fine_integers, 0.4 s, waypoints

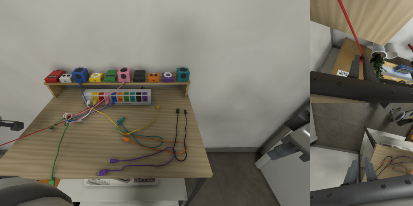R 392 -167 194, 11 14 -98, -78 63 0, 19. L 89 670 76, -28 44 -85, -84 -55 0, 11. Base. Head 25 42. Camera 116 35 504, 67 31 -67, 42 -91 0
39248,-16718,19360,-12870,26871,1160,1883,8906,66985,7565,-24618,13295,6917,1077,0,0,0,4350,7344

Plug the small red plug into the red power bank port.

39209,-16709,19385,-12868,26867,1155,1883,8353,66241,8154,-24497,13111,7243,0,-2,4,0,4344,7342
